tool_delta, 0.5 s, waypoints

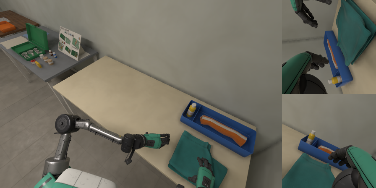R 280 755 187, 3 87 49, 55 -42 72, 91, tips 15 -6 124, 21 99 126, 4 100 125, -13 100 122, -28 98 106. L 97 729 340, 29 64 71, -93 1 37, 96, tips 15 12 123, 21 -106 124, 4 -106 125, -13 -107 122, -28 -105 102. Base. Camera 1761, 1 74 68, 100 -1 0

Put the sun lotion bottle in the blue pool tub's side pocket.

R499501501500500500499t500500500i500500500m500499500r500500500l500501500 L500499501500500500500t500500500i500500500m500500500r500500500l500500500 B465505500
